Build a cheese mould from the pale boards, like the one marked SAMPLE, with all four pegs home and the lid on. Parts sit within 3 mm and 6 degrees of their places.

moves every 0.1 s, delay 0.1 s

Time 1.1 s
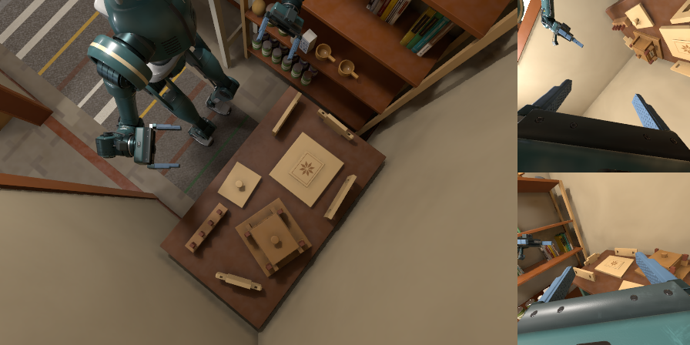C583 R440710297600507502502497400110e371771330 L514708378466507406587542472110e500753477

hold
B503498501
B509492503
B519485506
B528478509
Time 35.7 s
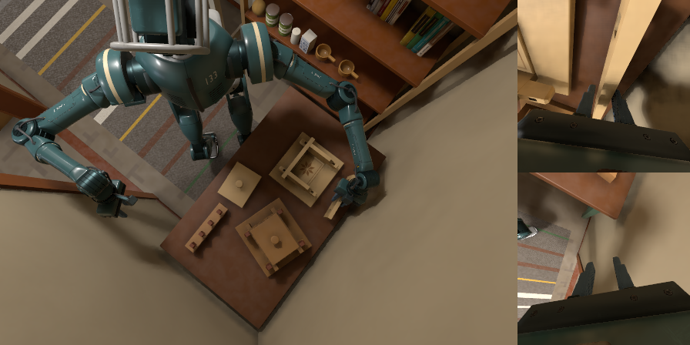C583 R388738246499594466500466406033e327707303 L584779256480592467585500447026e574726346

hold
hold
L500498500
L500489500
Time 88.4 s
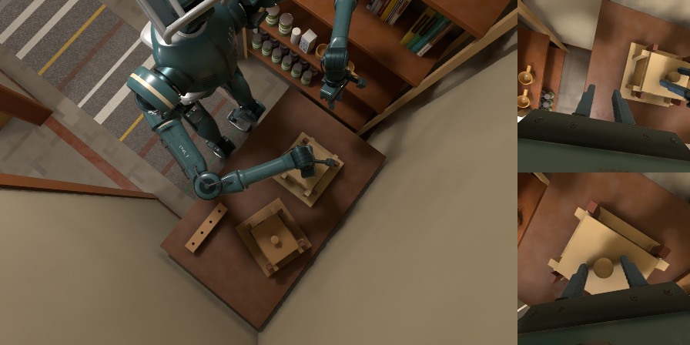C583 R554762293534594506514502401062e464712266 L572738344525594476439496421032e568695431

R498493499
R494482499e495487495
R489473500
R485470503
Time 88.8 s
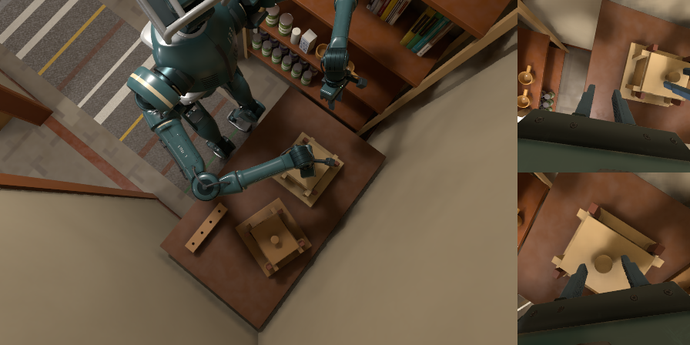C583 R553757292534594506514501401061e463709265 L572738344525594476439496421032e568695431

R475468508
R460467514
R452468517
R452472517500500501500
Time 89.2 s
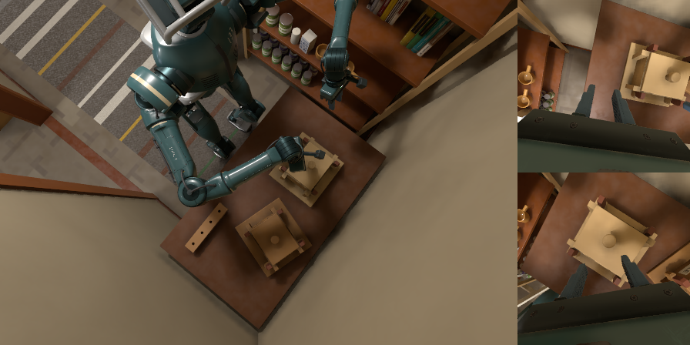C583 R539744296534594506514501401061e455703260 L572738344525594476439496421032e568695431

R460478514
R472485510
R484491506
R493496503
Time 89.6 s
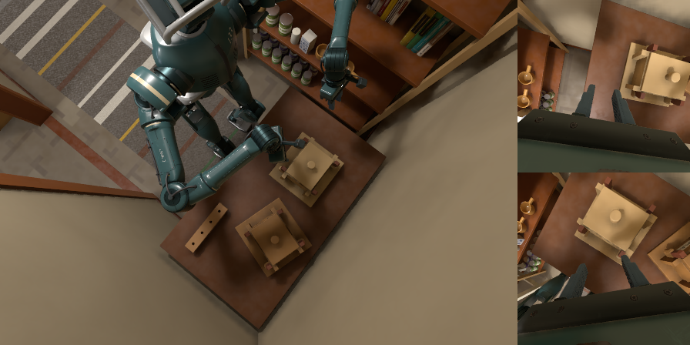C583 R524735301534594505514500401061e445698256 L572738344525594476439496421032e568695431

hold
hold
hold
hold
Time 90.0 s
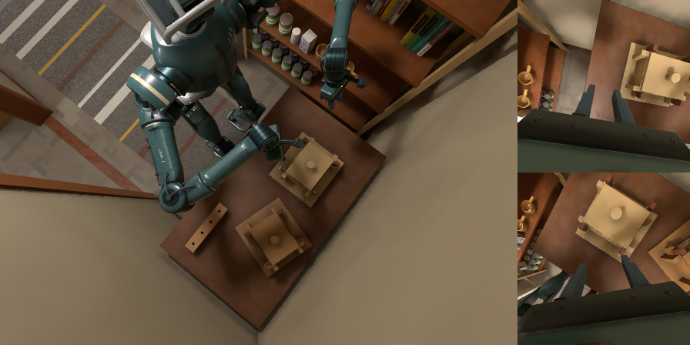C583 R523735302533594505514500401061e444698256 L572738344525594476439496421032e568695431

hold
hold
hold
hold
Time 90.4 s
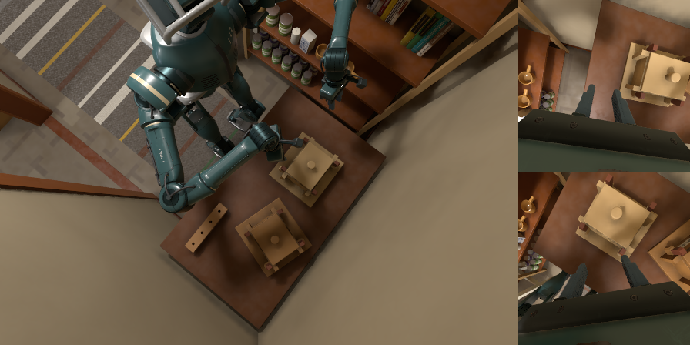C583 R523735302533594505514501401061e444698256 L572738344525594476439496421032e568694431

done
